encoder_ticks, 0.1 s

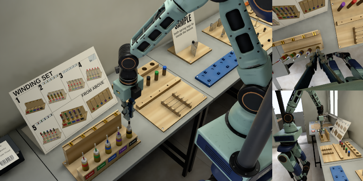R joints -21 28 25 118 -19 37 48, 343 286 184, 1 1 -100, 18 -98 -1, 7. Torso joints 428. Base. Camera -303 677 1049, 60 -39 -70, -54 -84 1
1805,2361,2331,3392,1837,2474,2596,7,428,0,0,2048

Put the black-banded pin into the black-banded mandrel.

1798,2371,2324,3394,1830,2462,2602,0,428,0,0,2048
